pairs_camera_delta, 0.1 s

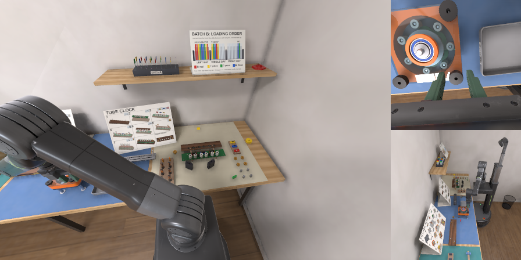R -617 245 648, -1 75 66, 99 -8 10, 39. Base. Head -9 41. Camera 723, 0 -75 -66

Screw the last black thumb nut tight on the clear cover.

position x=+0 y=+0 z=+0 rotation rx=+0.0 ry=-11.2 rz=-9.9
